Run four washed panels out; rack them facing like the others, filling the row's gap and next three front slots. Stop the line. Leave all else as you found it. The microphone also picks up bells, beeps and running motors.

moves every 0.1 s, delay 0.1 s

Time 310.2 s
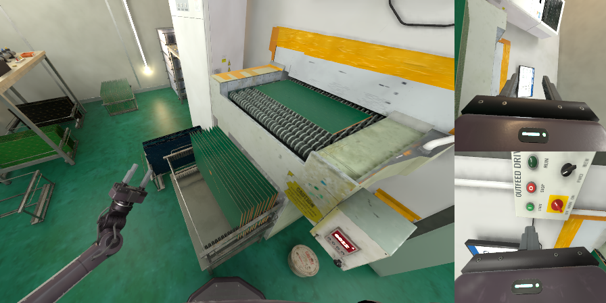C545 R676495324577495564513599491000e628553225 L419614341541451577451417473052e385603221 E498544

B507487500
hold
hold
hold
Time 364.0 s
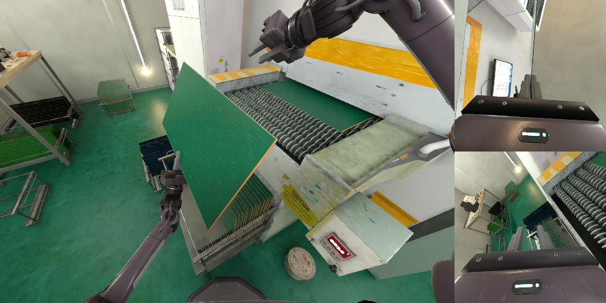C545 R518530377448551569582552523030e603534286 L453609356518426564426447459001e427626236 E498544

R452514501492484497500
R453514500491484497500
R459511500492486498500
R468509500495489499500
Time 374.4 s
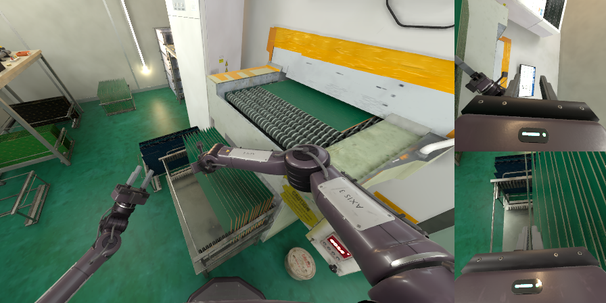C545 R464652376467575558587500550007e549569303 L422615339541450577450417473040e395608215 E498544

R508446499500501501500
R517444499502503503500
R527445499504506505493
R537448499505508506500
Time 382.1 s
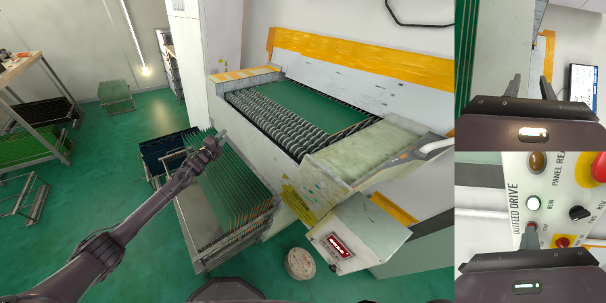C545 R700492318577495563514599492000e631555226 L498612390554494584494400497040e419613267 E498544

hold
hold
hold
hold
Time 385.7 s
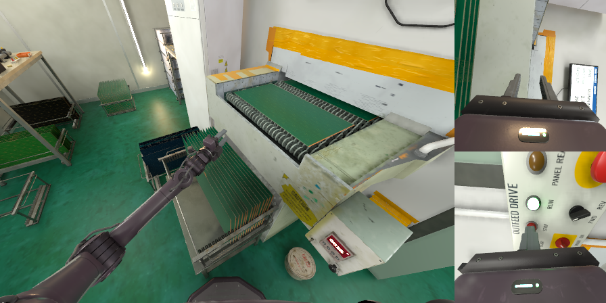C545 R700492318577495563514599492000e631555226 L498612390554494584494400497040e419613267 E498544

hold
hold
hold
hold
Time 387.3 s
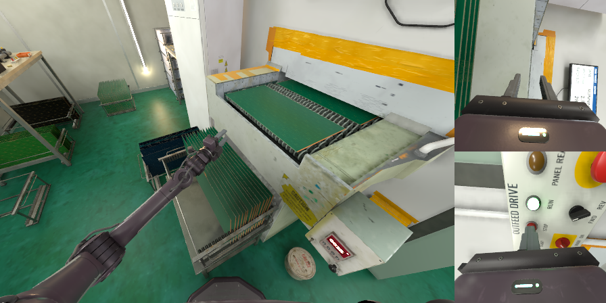C545 R700492318577495563514599492000e631555226 L498612390554494584494400497040e419613267 E498544

hold
hold
hold
hold
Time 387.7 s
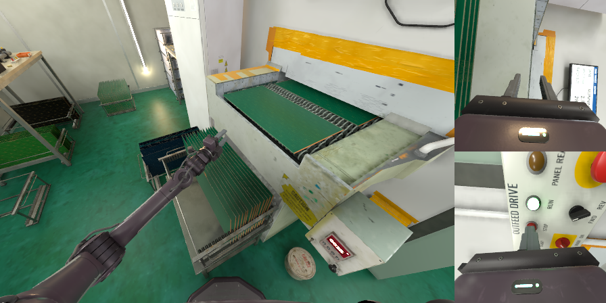C545 R700492318577495563514599492000e631555226 L498612390554494584494400497040e419613267 E498544

hold
hold
hold
hold
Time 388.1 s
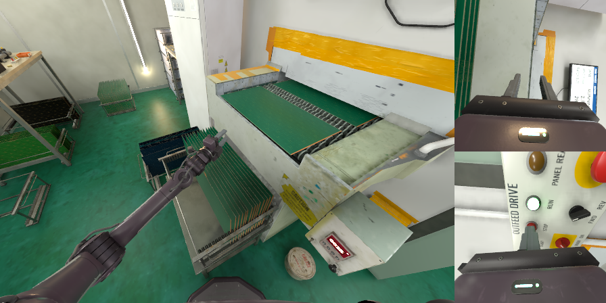C545 R700492318577495563514599492000e631555226 L498612390554494584494400497040e419613267 E498544

hold
hold
hold
hold
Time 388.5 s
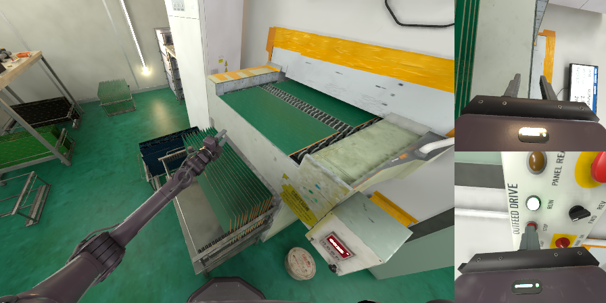C545 R700492318577495563514599492000e631555226 L498612390554494584494400497040e419613267 E498544

hold
hold
hold
hold
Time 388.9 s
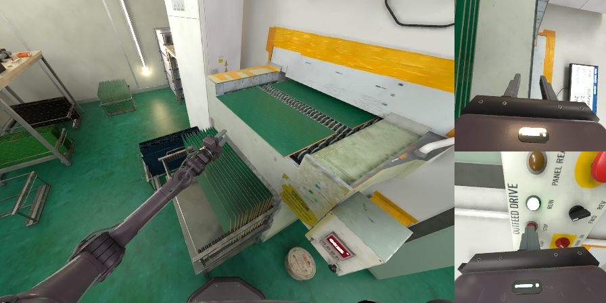C545 R700492318577495563514599492000e631555226 L498612390554494584494400497040e419613267 E498544

hold
hold
hold
hold
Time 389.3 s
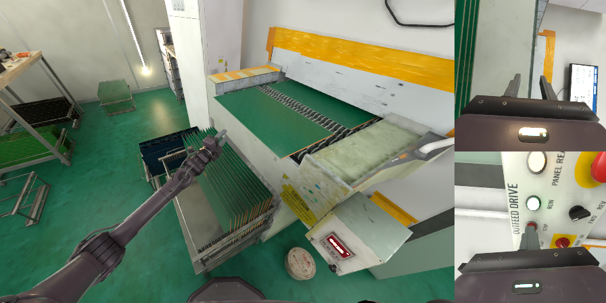C545 R700492318577495563514599492000e631555226 L498612390554494584494400497040e419613267 E498544

hold
hold
hold
hold
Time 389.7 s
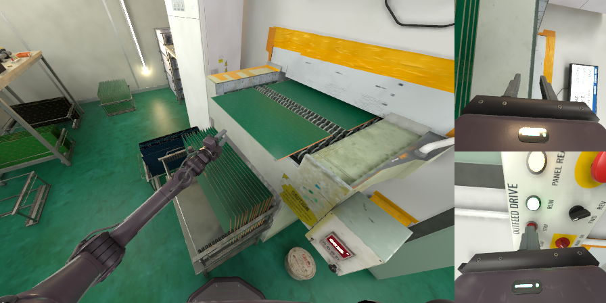C545 R700492318577495563514599492000e631555226 L498612390554494584494400497040e419613267 E498544

hold
hold
hold
R499498499
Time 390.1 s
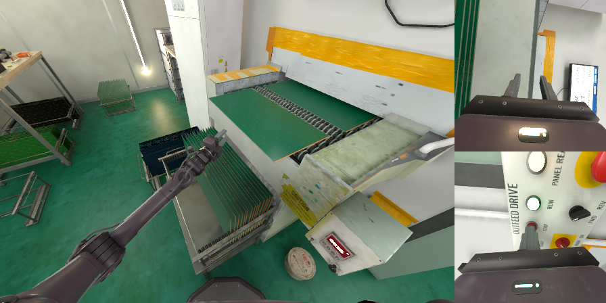C545 R700492318577495563514599492000e631555226 L498612390554494584494400497040e419613267 E498544

R501498500
R503498502
R504498502
R503498502
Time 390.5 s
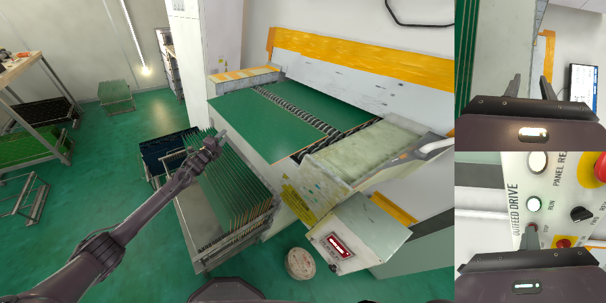C545 R702492319577495563514599492000e631554227 L498612390554494584494400497040e419613267 E498544

R502498502
R502498502
R501498502500499500500
hold
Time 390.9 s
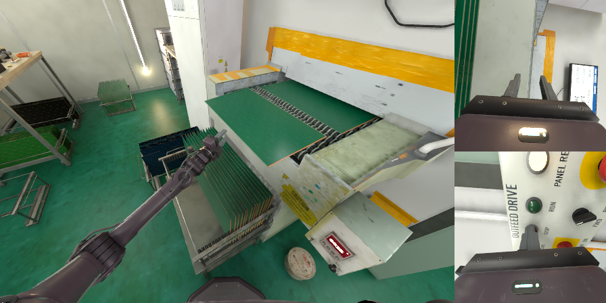C545 R703492320577495563513599491000e631554229 L498612390554494584494400497040e420613267 E498544

R495498498
R491499494
R492499494
hold
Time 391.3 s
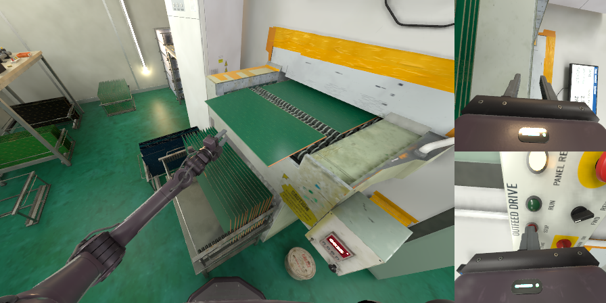C545 R701492319577495564513599491000e631554228 L498613390554495584494400497040e419613267 E498544

hold
hold
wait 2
R498498497
hold
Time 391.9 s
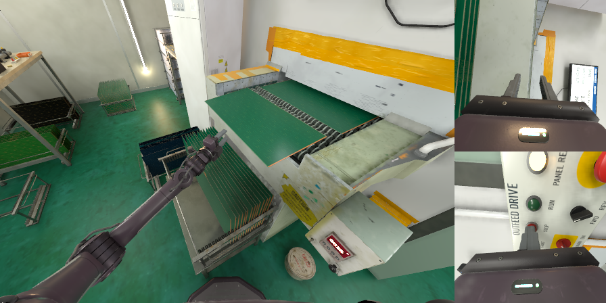C545 R701492319577495564513599491000e631554227 L498612390554494584494400497040e419613267 E498544

R499498497
hold
hold
L502497512
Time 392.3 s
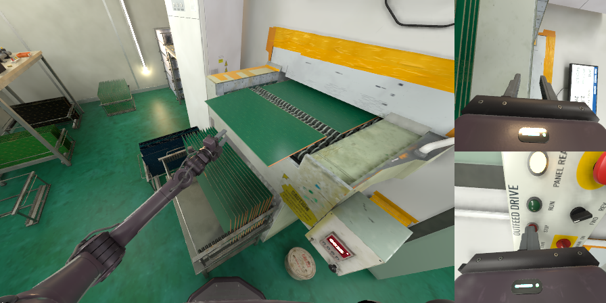C545 R701492318577495564513599492000e631554227 L498612390554494584494400497040e419613267 E498544

L506495526
L509494531
L510496530500499501500
L512496527
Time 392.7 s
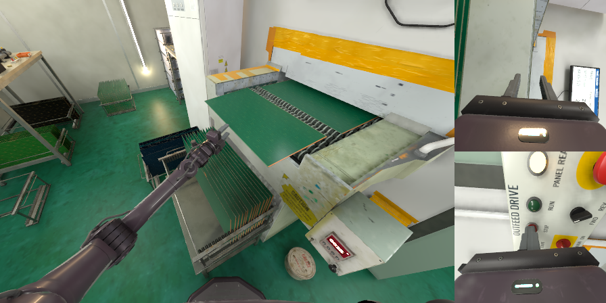C545 R701492318577495564513599491000e631554227 L501611401554494584494400497040e426609274 E498544

R498498498 L512496524500500500460
L511497519500500500500
L509498514
L504498507
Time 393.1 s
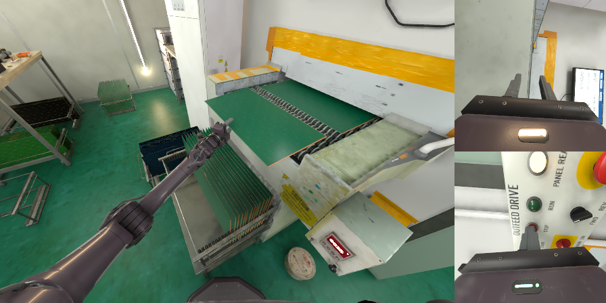C545 R701492318577495564513599491000e631554227 L507610411554495584495400497031e436603283 E498544

L500498502
hold
hold
hold
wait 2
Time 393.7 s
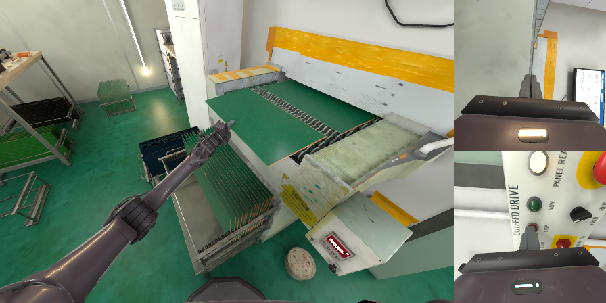C545 R701492318577495564513599492000e631554227 L507610412554495584495400497001e439601285 E498544

hold
L498498499
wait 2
R478500492499499499500 L498495498501499498500
R457502488498497497530 L497492498503499495500
R449503500496494495500 L496487497505500492500
R448504517494491493500 L497483496506500490500
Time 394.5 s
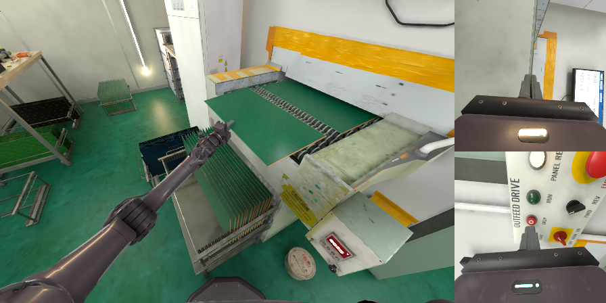C545 R692493316576494565516598490000e630557222 L506610412553493584493400496001e438602284 E498544

R449506526493490492500 L497484496506500488500
R449507527493490492500 L495484495507500487500
R448506526493490492500e501498508 L487485487508500485500
R448505525493490492500e502497511 L477490476509500484500
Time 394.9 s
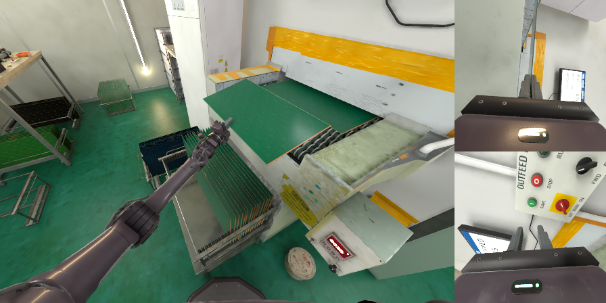C545 R670496326565493576529594484030e630557221 L505604411552479583479403489001e440603283 E498544

R448505524493490492500 L467495468508500485500
R447506525493490492500 L463497463507500487500
R448506525493490492500 L461500461507500487500
R448506526494490492500 L462500461508500487500
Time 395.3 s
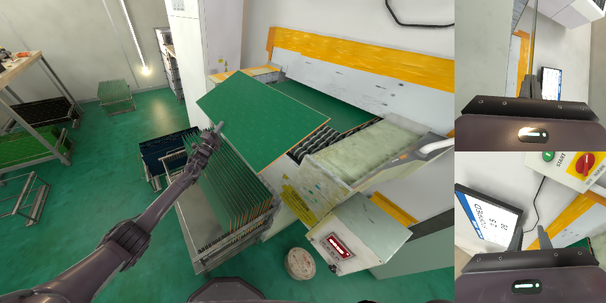C545 R647499338552495585543588479030e631555226 L493603398546462580461410479001e433613271 E498544

R448507526493490492500 L462500462508499487500
R449507525493490492500 L463501462508500486500
R448507524493490492500 L462502461508500486500
R448507524493490492500 L462502460508500486500
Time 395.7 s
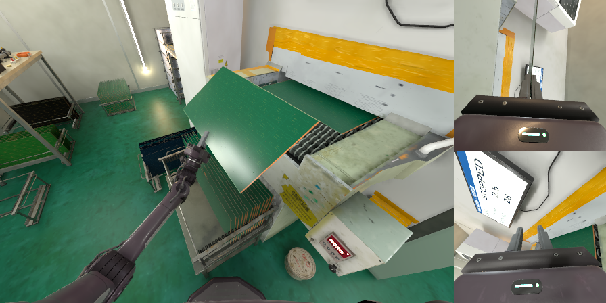C545 R625503350539498592556580478030e631550235 L477605382539446575446421471001e427621256 E498544

R447507523493489492500 L462502460508500485500
R447508521493488493500 L463502461507499485500
R446510520493487493500e493487523 L467502463507499486500
R446511519493487493500 L472503468507500488500
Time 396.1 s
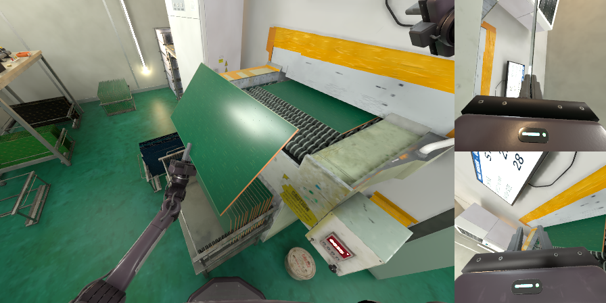C545 R602507361523505597569570480030e629545247 L460607364526432568432437463001e426625241 E498544

R445510516493486494500 L483501481504500493500
R444513515491485495500
R444513514491484495500
R445514512491484495500e486488524
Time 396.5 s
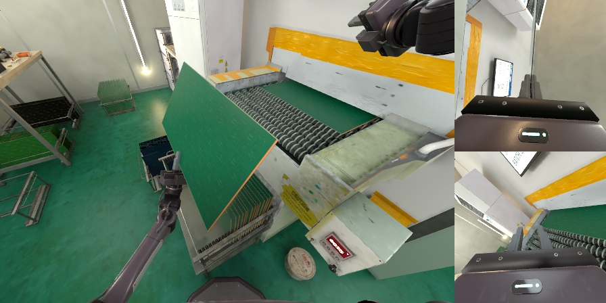C545 R578512369503516599578561488030e624539258 L452608356519426564426446459001e428626235 E498544

R446514508492484496500 L500498499501500498500
R447513505492483497500
R448515504491483497500 L499497499
R449515504491483497500
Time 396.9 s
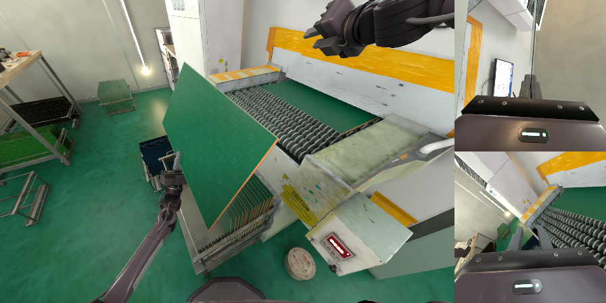C545 R555519374480529594584555501030e618535268 L453608356519426564426446459001e428626234 E498544

R449515503491483498500
R450515502491483498500e478491523
R450514502491484497500
R450513501492484497500
